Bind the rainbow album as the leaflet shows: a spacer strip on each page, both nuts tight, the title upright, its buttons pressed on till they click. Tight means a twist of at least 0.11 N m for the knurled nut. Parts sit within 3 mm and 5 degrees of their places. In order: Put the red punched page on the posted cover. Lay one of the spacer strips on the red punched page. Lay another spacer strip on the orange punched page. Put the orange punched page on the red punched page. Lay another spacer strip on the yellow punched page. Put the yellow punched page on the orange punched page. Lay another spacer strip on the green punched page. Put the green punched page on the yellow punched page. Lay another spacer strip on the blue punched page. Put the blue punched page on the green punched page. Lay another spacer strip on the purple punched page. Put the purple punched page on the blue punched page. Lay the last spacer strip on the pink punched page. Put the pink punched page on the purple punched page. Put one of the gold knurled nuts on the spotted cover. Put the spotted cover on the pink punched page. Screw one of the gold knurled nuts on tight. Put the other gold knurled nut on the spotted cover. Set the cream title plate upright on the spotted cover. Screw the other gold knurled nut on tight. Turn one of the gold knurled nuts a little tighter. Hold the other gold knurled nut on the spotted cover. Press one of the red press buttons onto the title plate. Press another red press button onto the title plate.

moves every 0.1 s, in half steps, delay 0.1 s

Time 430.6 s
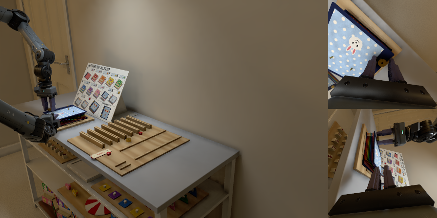C520 R365616552493507599495400507013e351551438 L339624593502600501404502526035e299505633

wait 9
L500500500500488500500
L500500500500464500500
L500500500500446500500
L498500500500442500500
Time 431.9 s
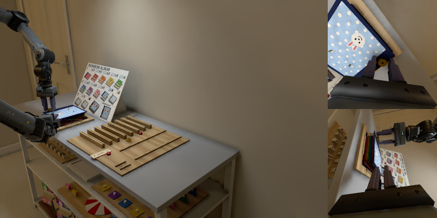C520 R365616552493507599495400507013e351551438 L340624593502600501400502508035e298506633

L500500500500440500500
L500500500500440500500
L500500500500440500500
L500500500500440500500
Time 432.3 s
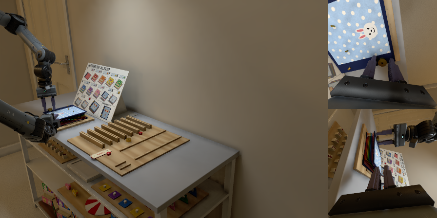C520 R365616552493507599495400507013e351551438 L340624592501600502410502457035e293511633

L500500500500442500500
L500500500500442500500
L500500500500440500500
L500502502500440500500
